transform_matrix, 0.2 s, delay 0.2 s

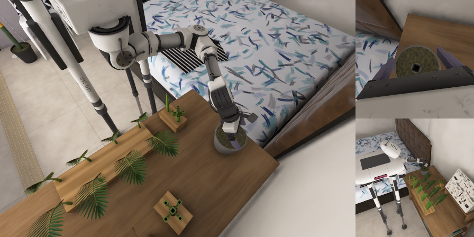R 721 230 140, 50 26 -82, 47 -88 0, 110. Base. Camera 776 -173 754, -39 35 -85, 64 77 2
matrix: 0.727 0.470 0.501 0.721 0.389 -0.883 0.264 0.230 0.566 0.003 -0.824 0.140; gripper: 0.110
base: 0.000 0.000 0.000

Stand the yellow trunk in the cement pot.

matrix: 0.837 0.196 0.511 0.728 0.169 -0.981 0.100 0.171 0.521 0.003 -0.854 0.149; gripper: 0.092
